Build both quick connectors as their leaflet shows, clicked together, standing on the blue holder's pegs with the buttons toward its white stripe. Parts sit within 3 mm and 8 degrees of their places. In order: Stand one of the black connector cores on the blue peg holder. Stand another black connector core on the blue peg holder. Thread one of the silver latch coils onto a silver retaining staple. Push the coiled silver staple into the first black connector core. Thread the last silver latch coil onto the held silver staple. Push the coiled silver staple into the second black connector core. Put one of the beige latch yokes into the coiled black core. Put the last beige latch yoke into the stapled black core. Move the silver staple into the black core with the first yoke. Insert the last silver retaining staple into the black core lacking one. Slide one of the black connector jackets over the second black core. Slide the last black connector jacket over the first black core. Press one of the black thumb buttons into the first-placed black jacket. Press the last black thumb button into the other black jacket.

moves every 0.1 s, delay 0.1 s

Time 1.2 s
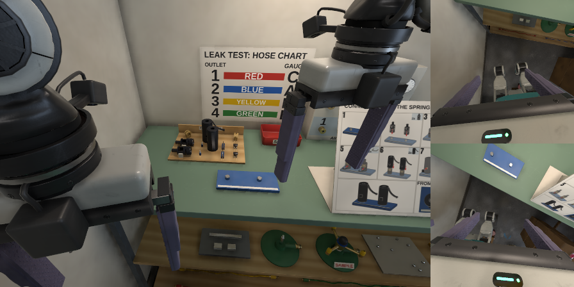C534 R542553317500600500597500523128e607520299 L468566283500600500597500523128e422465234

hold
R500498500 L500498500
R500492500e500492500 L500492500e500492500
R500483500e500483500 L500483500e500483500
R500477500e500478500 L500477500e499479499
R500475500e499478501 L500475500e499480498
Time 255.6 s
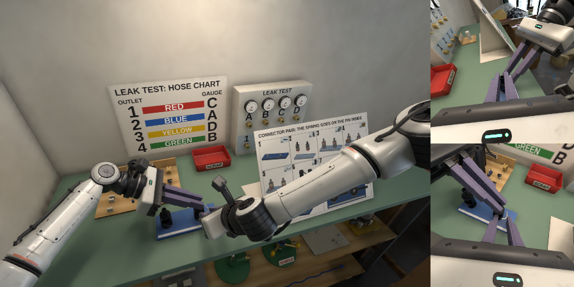C535 R492630351462573558584500555025e580539317 L489621354585552514516500401012e416588272

Re506507499
R500501500500499500500
R500501501500499501500e505506498
R500499501500498500500e506505498
R500500500500498500500e507506498 Le499501500
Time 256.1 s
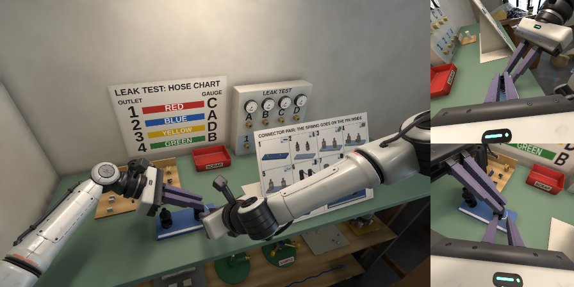C535 R492630351460572556582501557025e584542316 L489621354585551513516500401012e416588272

R500500500500498500500e508507497
R500500501500497500500e508506497
R500500501500497500500e506502498
R501500501500498500500e503499499
R500499501500498500500e503499499
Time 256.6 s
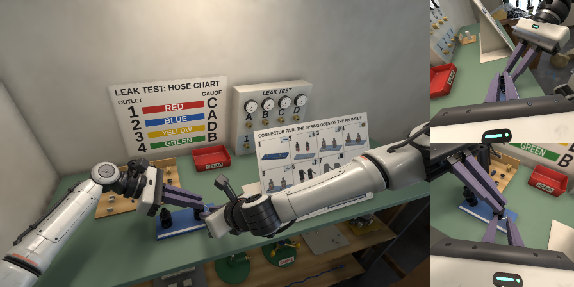C534 R492630352458573554579501561025e587544315 L489621354585552513516500401012e415588272

R500500500500497500500e504503498
R500500500500497500500e507505497
R501501501500497500500
R501501501500497501500
R500500500500497500500
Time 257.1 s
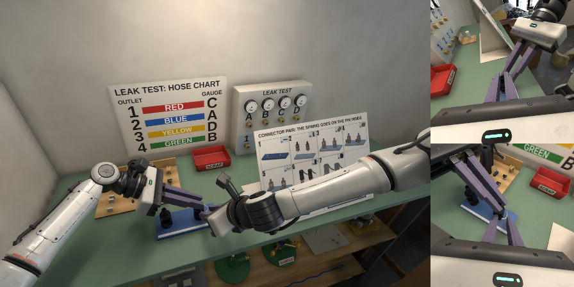C535 R493630352455573552576500565025e589546314 L489621354585552514516500401012e415588272

R500500500500498500500
R500500500500498500500
hold
hold
hold
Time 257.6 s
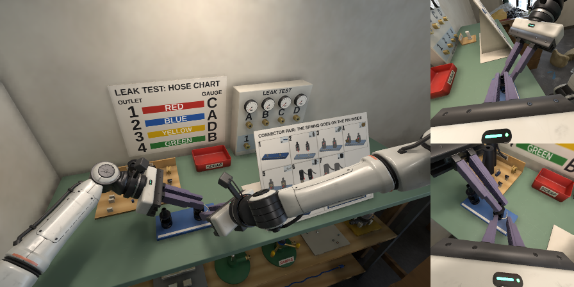C535 R493630352453572550573501568025e590545313 L489621354585552514516500401012e415588272

hold
hold
R500500501500499500500
hold
hold
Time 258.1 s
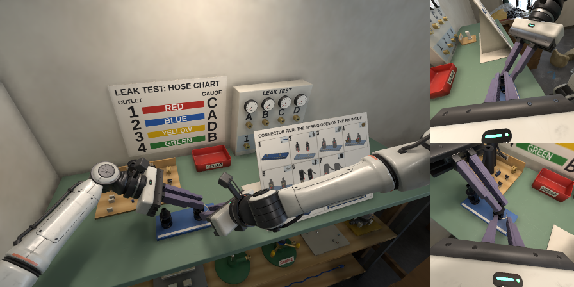C535 R493630352453572550573501568025e590545313 L489621354585552514516500401012e415588272

hold
R500500501500499500500
Re504505498
hold
Re504506498
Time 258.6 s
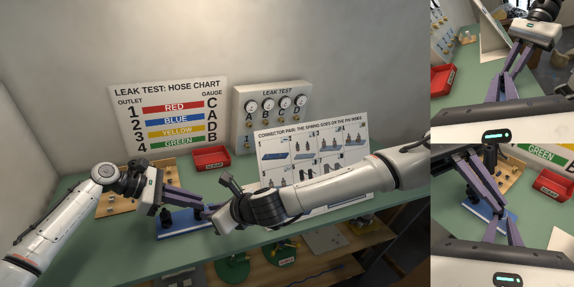C535 R493630352452573549572501569025e591545313 L489621354585552514516500401012e415588272

R500500501500499500500
hold
R500500501500499500500
hold
hold
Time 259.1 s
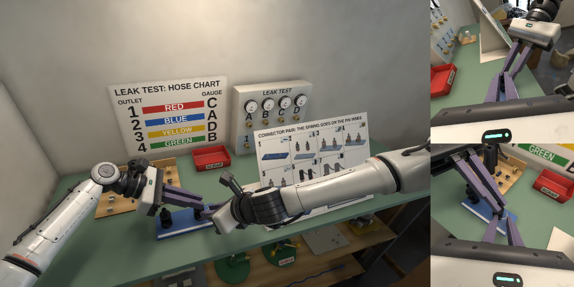C535 R493630353451573549571501570025e592547312 L489621354585552514516500401012e415588272

hold
hold
hold
hold
hold
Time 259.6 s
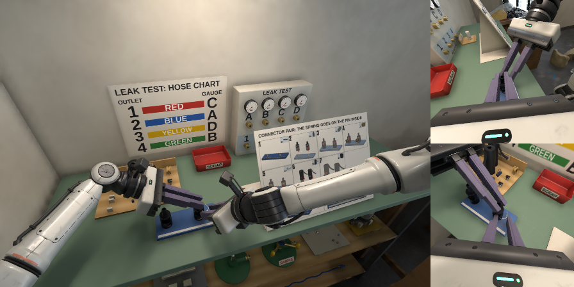C535 R493630353451573549571501570025e592547313 L489621354585552514516500401012e415588272

R499500500500499500500
hold
hold
R500499500
hold
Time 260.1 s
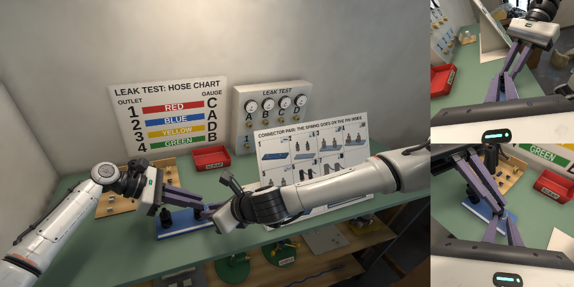C535 R493630353451573548571501571025e592546313 L489621354585552514516500401012e415588272

hold
hold
hold
hold
R499500500500499500500
hold
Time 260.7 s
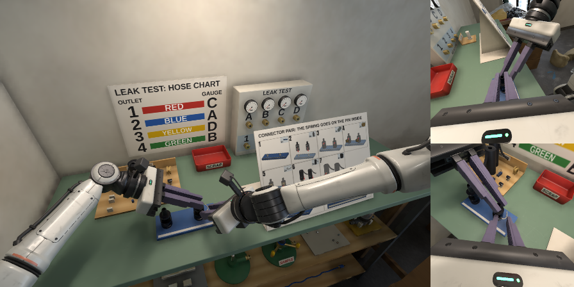C535 R493630353451573548571501571025e592546313 L489621354585552514516500401012e415588272

hold
hold
hold
hold
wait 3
R499500501
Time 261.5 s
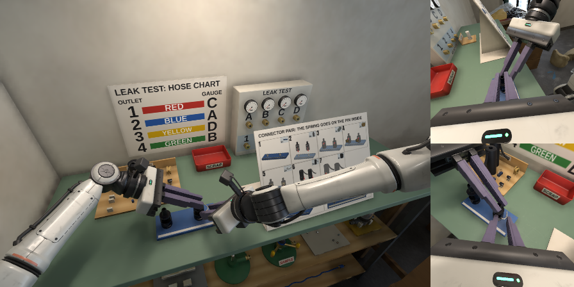C535 R493630353451573548570501571025e592546313 L489621354585552514516500401012e415588272

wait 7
L500500500500500500514
L500500500500500500506
hold
hold
hold
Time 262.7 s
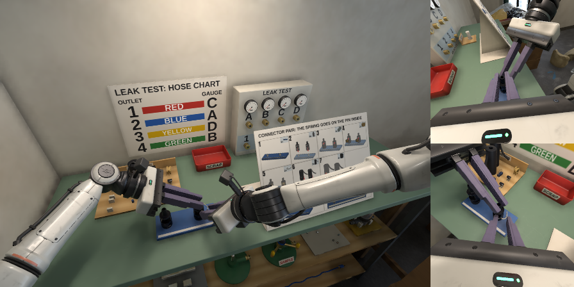C535 R492630353450572548570501572025e592546313 L489621354585551514516500401025e415588272

hold
hold
L500500500
hold
hold
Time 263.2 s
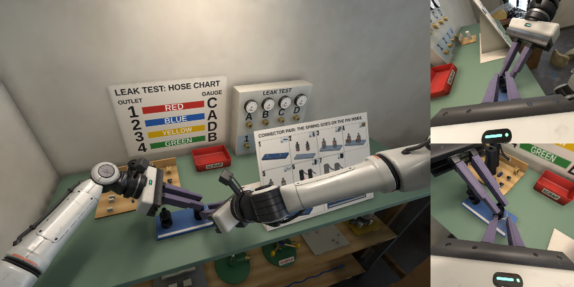C535 R492630353450573548570501571025e592546313 L489621354585551514516500401018e415588272

R501500500
hold
R501500499
hold
hold
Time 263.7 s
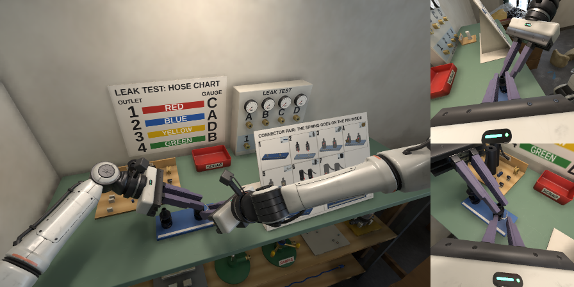C535 R493630353450573548570501571025e592546312 L489621354585552514516500401018e415588271

R501500499
hold
R500500499500501500500
hold
hold
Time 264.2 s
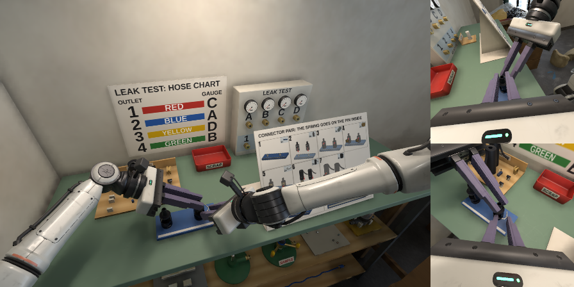C535 R493630352451573548571501571025e592546312 L489621354585552514516500401018e415588271

R500500500
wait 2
R501500499
R501500498500501500500
R500500497500502500500
R500500496500504500500
R501501493500507500500
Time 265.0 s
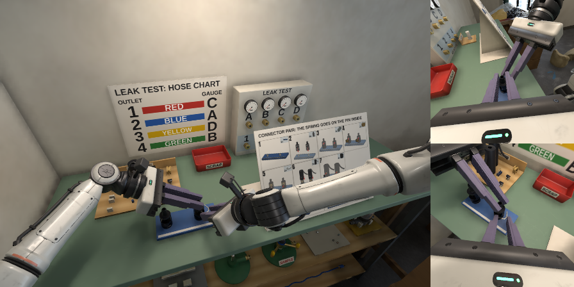C535 R493630351452573550573501568025e592547312 L489621354585552514516500401018e415588271

R501501490501511500500
R500500488501513500500
R501500487500514500500
R501500489500512500500
R501500491501509500500
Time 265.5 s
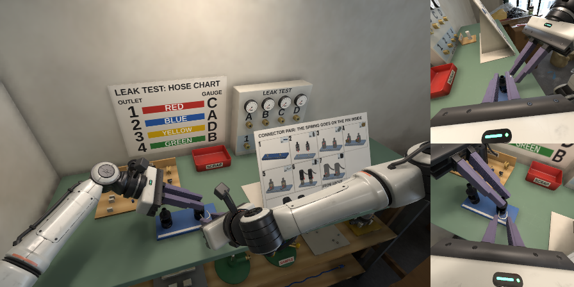C535 R494630345464572559586501552025e588553313 L489621354585552514516500401018e415588271

R500500495501505500500
hold
R500500500
hold
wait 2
L500489500
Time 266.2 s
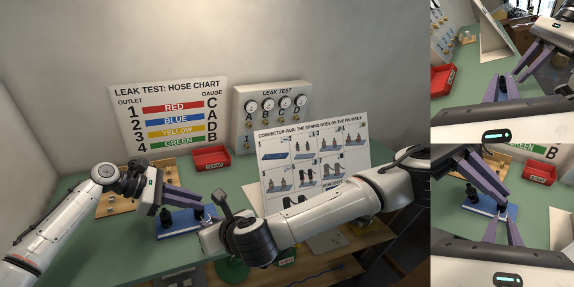C535 R494630344468572562589500546025e585555314 L489621354585552514516500401018e415588271

L499480500501501500494
L495481499505503500500
L492488497509505500500
L489490496513506501500
L487491496515508501500
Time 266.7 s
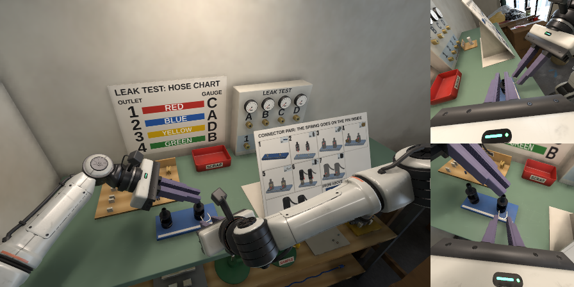C535 R494630344468572562589500546025e585555314 L487613354585551514512507401012e413587271

L486491496515509501500
L484491497516509501500
L484492496516510502500
L484492496515510503500
L483492497515511503500
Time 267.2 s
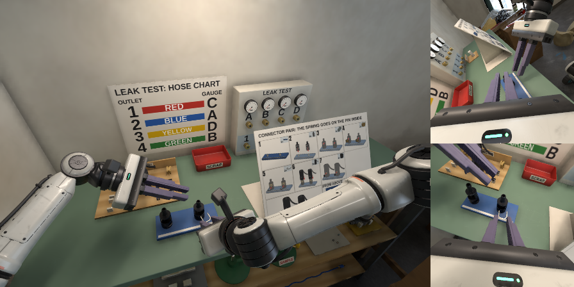C535 R494630344468572562589500546025e585555314 L478608351586549514493539408012e407586268

L483493498515511504500
L482495499514511505500
L481496499514511505500
L481496499514512506500
L480498500513512507500
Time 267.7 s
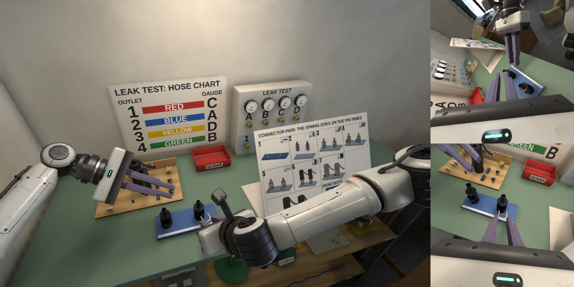C535 R494630344468572562589500546025e585555314 L468605350584552511471561426012e404582270

L480499501512511509500
L479501502511511510500
L479503503511511510500
L479504505510511511500
L479505506510510513500
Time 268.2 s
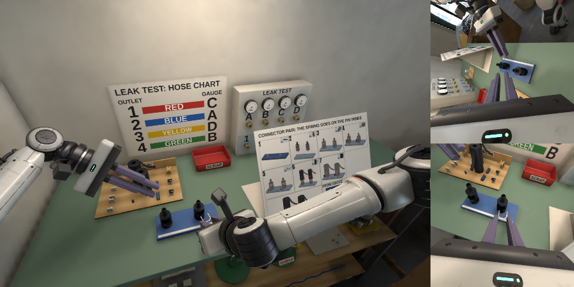C535 R494630344468572562589500546025e585555314 L456605351576565506446568451012e402574274

L479507507509509514500
L478509508508508515500
L479510510508507516500
L480511511508506516500
L481512512508505517500
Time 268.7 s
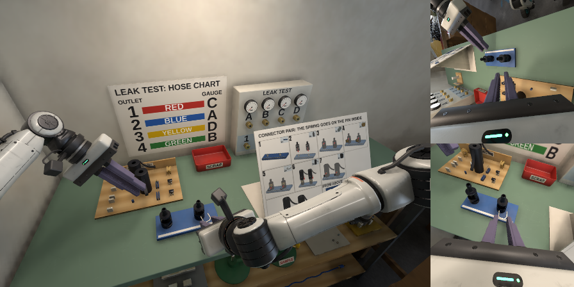C535 R494630344468572562589500546025e585555314 L446609355559581506424558470012e403568277

L481513513508503517500
L482513515508502517500
L483514515508501517500
L485514516509500517500
L485514516510499516500
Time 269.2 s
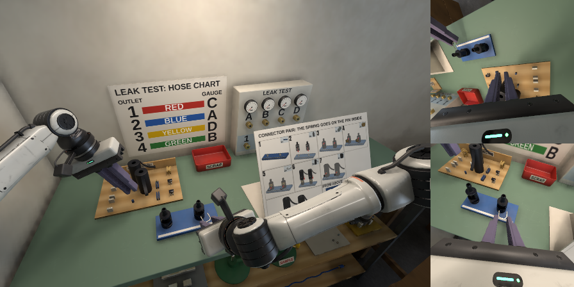C535 R494630344468572562589500546025e585555314 L435617364528594518407531483012e403565278

L486514516511498515500e495503496
L488513516512497515500
L490512517513496514500
L493511516514496512500
L494509515514496510500
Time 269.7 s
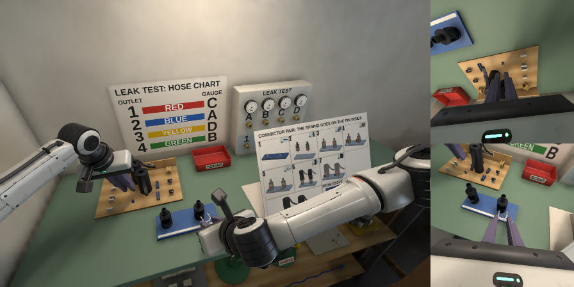C535 R494630344468572562589500546025e585555314 L429624372502593537402509483012e402568276

L495507513514496509500
L497507511513496507500
L498511510508498504500
L498515509503500501500
L499511506
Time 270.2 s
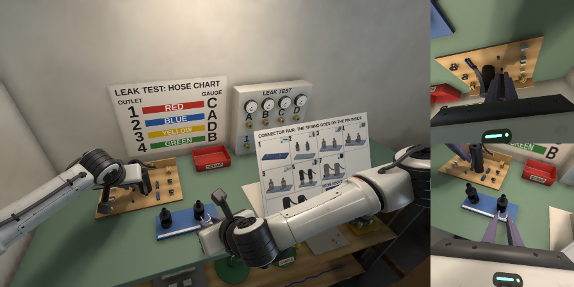C535 R494630344468572562589500546025e585555314 L426629379486581557403499478012e402574273

hold
hold
hold
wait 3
L500506499500499500500
L499511499
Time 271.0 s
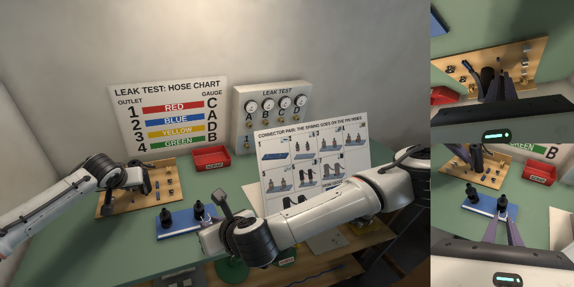C535 R494630344468572562589500546025e585555314 L426632380487581557403500478012e403575274

L500510499
L500505500
hold
hold
L500500500500500500497
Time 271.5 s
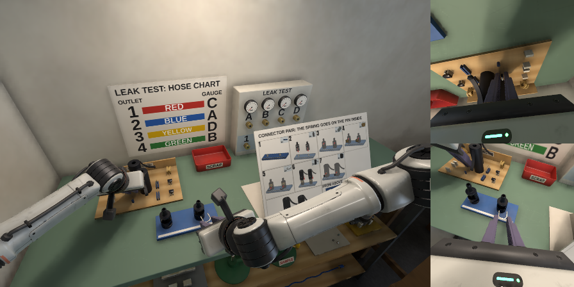C535 R494630344468572562589500546025e585555314 L426636380486581557403500477012e403576273

hold
hold
hold
L500500500500500500497
hold
hold
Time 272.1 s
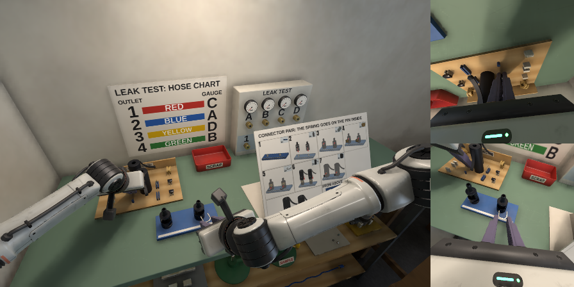C535 R494630344468572562589500546025e585555314 L426636380486581557403500477004e403576273

hold
L500494500
L500489500
L500487498
L501489495
L501489493
